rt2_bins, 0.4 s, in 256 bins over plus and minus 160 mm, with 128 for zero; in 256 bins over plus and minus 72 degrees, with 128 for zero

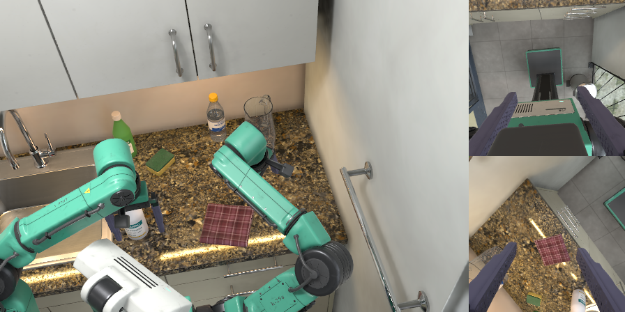R 387 -345 1387, 20 -20 -96, -65 70 -28, 80. L 268 -45 1475, 0 0 -100, 0 -100 0, 80. Camera -402 -188 2433, 65 -7 -76, -19 -98 -7

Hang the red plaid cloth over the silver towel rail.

0 176 136 80 107 125 183 0 128 128 128 128 128 128 0
